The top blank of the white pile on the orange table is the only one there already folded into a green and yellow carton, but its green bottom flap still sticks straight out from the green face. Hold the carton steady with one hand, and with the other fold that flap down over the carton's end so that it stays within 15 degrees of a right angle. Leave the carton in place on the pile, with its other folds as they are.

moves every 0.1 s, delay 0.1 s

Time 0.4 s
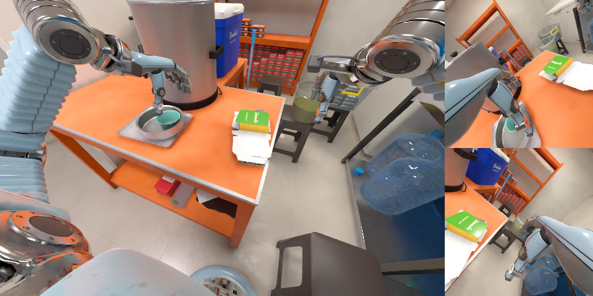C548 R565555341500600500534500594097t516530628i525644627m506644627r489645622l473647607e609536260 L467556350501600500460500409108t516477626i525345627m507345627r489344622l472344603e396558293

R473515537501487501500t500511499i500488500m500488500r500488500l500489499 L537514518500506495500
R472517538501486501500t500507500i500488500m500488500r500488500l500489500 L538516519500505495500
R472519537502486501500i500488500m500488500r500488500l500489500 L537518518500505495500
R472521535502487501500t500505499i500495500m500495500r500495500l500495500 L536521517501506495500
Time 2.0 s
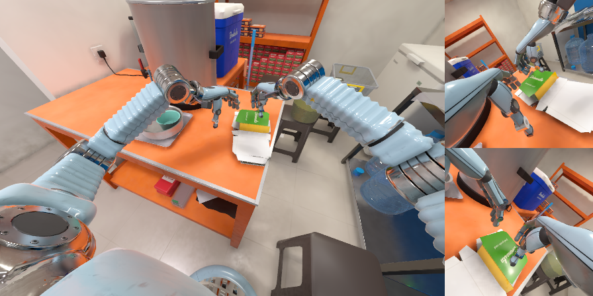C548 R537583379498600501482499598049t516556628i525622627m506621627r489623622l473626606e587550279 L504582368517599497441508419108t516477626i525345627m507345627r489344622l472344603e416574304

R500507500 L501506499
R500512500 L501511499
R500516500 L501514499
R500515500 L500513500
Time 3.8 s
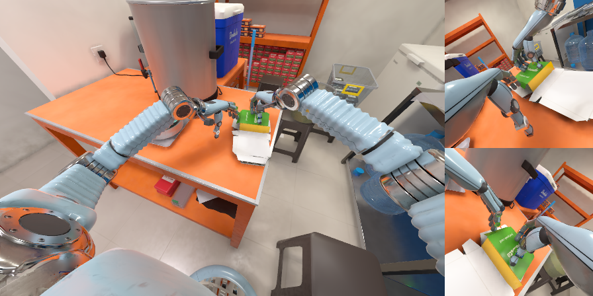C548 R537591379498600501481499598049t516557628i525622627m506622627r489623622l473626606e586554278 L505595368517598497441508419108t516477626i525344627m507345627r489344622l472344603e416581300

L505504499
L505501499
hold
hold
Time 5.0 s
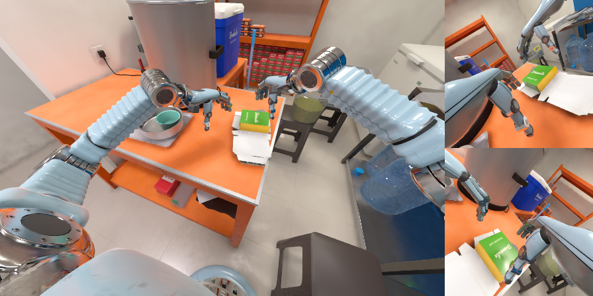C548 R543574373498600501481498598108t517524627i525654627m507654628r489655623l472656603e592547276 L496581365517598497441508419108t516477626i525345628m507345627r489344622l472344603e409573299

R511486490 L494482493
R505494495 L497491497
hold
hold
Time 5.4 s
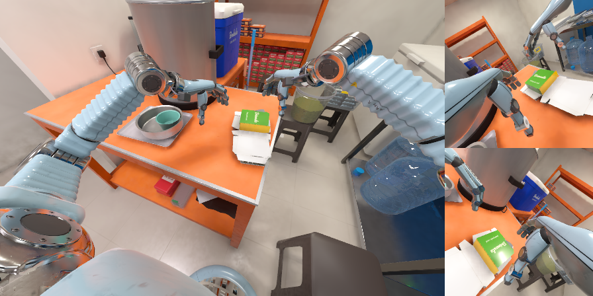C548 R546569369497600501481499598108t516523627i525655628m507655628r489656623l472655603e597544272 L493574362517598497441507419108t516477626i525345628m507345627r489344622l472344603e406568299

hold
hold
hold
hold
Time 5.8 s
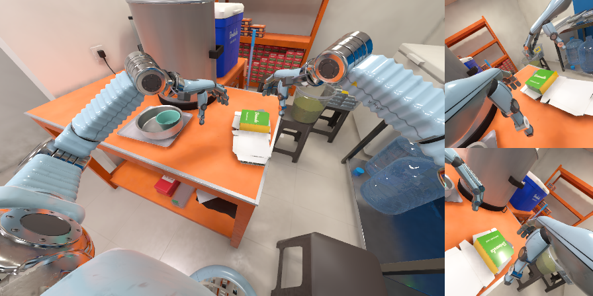C548 R546569369498600501481499598108t516523627i525655628m507655628r489656623l472655604e597544272 L493574362517598496441507419108t516477626i525345628m507345627r489344622l472344603e406568299

hold
hold
hold
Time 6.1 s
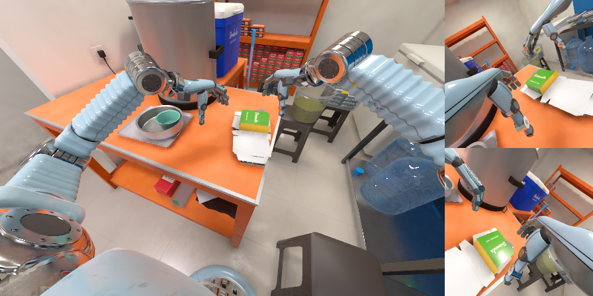C548 R546569369498600501481499598108t516523627i525655628m507655628r489656623l472655604e597544272 L493574362517598496441507419108t516477626i525345628m507345627r489344622l472344603e406568299

hold
hold
hold
hold
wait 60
done
